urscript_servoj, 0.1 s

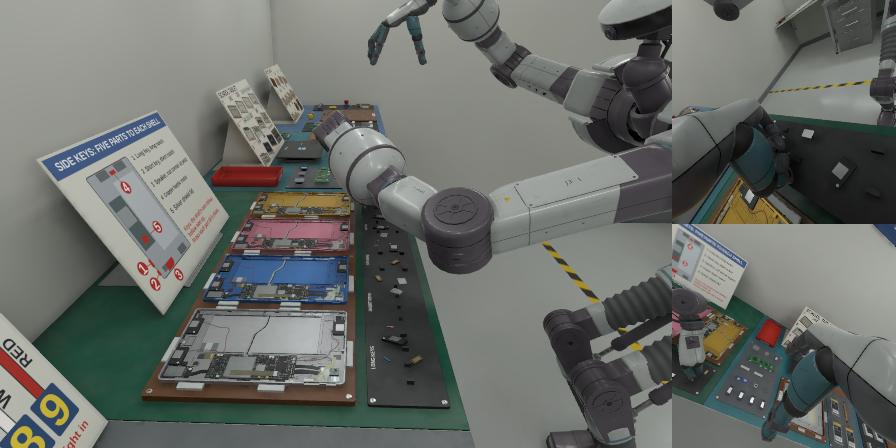R joints 141 74 -64 111 86 -95 35, 648 -418 360, 0 0 -100, 100 0 0, 119, tips 21 -14 152, 30 130 154, 6 130 155. L joints 107 11 -67 77 105 -87 -66, 704 -175 -1, -4 -6 -100, 62 78 -7, 0, tips 24 -43 133, 27 -73 135, 9 -54 92. Torso joints 273. Base. Camera 693 970 444, 9 -91 -41, -100 -10 -1
servoj([2.4527, 1.2993, -1.1256, 1.9403, 1.4937, -1.6622, 0.6141]) # right
rq_move(0) # right
set_thumb([0.021, -0.014, 0.152]) # right
set_index([0.030, 0.130, 0.154]) # right
set_middle([0.006, 0.130, 0.155]) # right
servoj([1.8739, 0.1925, -1.1756, 1.3459, 1.8278, -1.5123, -1.1489]) # left
rq_move(255) # left
set_thumb([0.024, -0.043, 0.133]) # left
set_index([0.027, -0.073, 0.135]) # left
set_middle([0.009, -0.054, 0.092]) # left
set_torso([0.273])
set_base([0.000, 0.000, 0.0000])

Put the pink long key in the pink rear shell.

servoj([1.8665, 0.1915, -1.1770, 1.3429, 1.8239, -1.5088, -1.1546]) # left
set_thumb([0.024, -0.043, 0.134]) # left
set_middle([0.009, -0.054, 0.093]) # left
